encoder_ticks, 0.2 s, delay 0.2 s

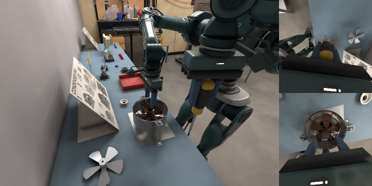R joints 102 4 -111 84 -76 72 77, 446 43 164, 1 -1 -100, -1 -100 1, 58. L joints 119 59 -104 110 -72 96 124, 411 270 312, 0 0 -100, 96 -28 0, 29. Torso joints 446. Base. Camera 637 464 508, -26 -79 -56, -95 32 0
3212,2089,789,3005,1186,2869,2921,58,3404,2721,870,3299,1227,3144,3458,29,446,0,0,2048

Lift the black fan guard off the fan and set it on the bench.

3196,2087,779,3003,1175,2855,2927,58,3404,2721,871,3299,1227,3144,3457,0,446,0,0,2048
